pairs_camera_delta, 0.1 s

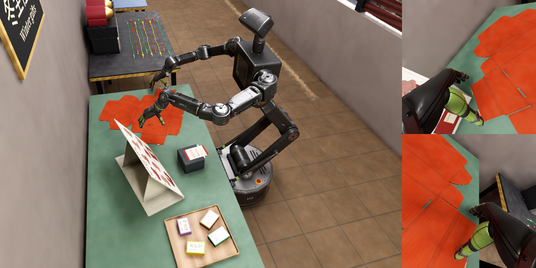R -283 -314 2030, 6 72 70, -100 -1 9, 96, tips 15 -12 123, 21 106 124, 4 106 125, -13 107 122, -28 104 102. L -270 -59 1627, 3 73 68, 100 -1 -4, 96, tips 15 12 123, 21 -106 124, 4 -106 125, -13 -107 122, -28 -104 102. Base. Camera 1198, 3 -73 -68

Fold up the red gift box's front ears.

R: thumb thumb_x=+0 thumb_y=+0 thumb_z=+0 index index_x=+0 index_y=+0 index_z=+0 ring ring_x=+0 ring_y=+0 ring_z=+0 little little_x=+0 little_y=+0 little_z=+0 | L: position x=-35 y=+18 z=+34 rotation rx=-0.3 ry=+1.2 rz=+1.6
